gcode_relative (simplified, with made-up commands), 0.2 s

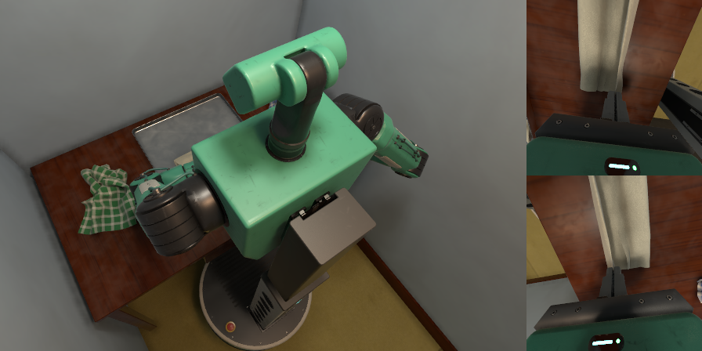R 273 -334 876, 1 -1 -100, 100 -1 1, 2. L 271 -124 877, 0 -1 -100, -100 1 0, 2. Base. Camera -197 282 1996, 36 -34 -87, -57 -82 9

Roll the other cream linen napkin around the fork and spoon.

T1 G91 G1 X14.1 Y-1.1 Z1.4 A0.0 B0.0 C0.0 S2.0
T2 G91 G1 X12.7 Y0.5 Z2.0 A0.0 B0.0 C0.0 S0.0
